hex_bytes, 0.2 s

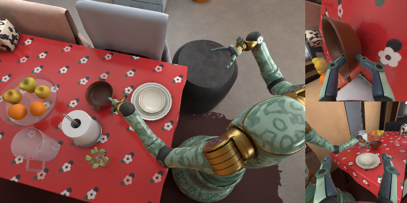R 260 695 474, -87 7 -48, -48 9 88, 83, tips 0 -50 96, 0 49 97. L -213 902 376, -56 66 49, 50 75 -44, 1, tips 0 3 94, 0 -9 97. Camera 959, -1 92 38, 100 1 0

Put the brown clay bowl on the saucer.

80080080080080080000080080080080080080087B85B73380F86A889FFF800800800800800800
